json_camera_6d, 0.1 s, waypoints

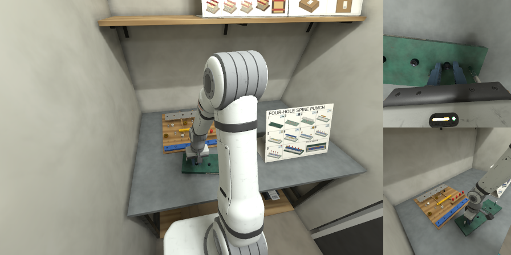R 27 194 761, -1 75 67, -98 11 -13, 25. Base. Camera 692, 0 -74 -67
{"arm": {"position": [0.027, 0.194, 0.761], "rotation": [0.173, 0.656, -0.735, -0.985, 0.111, -0.133], "gripper": 0.025}, "base": [0.000, 0.000, 0.000]}

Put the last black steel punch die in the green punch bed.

{"arm": {"position": [0.027, 0.181, 0.750], "rotation": [0.173, 0.661, -0.731, -0.985, 0.116, -0.128], "gripper": 0.025}, "base": [-0.001, 0.000, 0.000]}
